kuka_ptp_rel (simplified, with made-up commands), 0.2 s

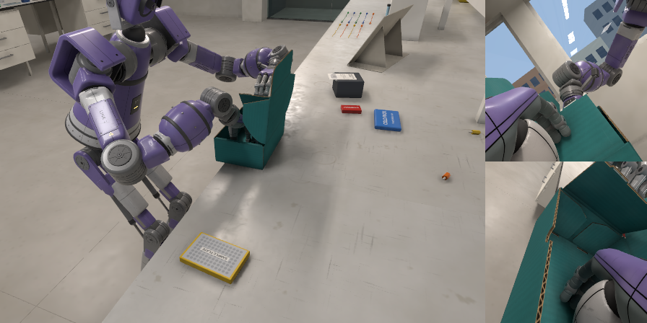R joints 78 38 -52 115 66 -73 -12, 469 -39 918, 11 -3 -99, 31 95 1, 40, tips 14 19 125, 21 74 125, 4 74 125, -13 75 122. L joints 65 46 -23 95 122 -78 -62, 471 132 1015, 0 -60 -80, 0 80 -60, 54, tips 15 -12 124, 21 -81 125, 4 -82 125, -12 -82 121. Torso joints 413. Base. Camera 807 -912 1479, -31 78 -55, 94 35 -2

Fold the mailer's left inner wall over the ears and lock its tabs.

R: GRIP(43.4)
L: PTP_REL {A1 4.49, A2 0.26, A3 -3.92, A4 1.70, A5 -5.41, A6 -1.22, A7 4.74}
L: GRIP(55.6)
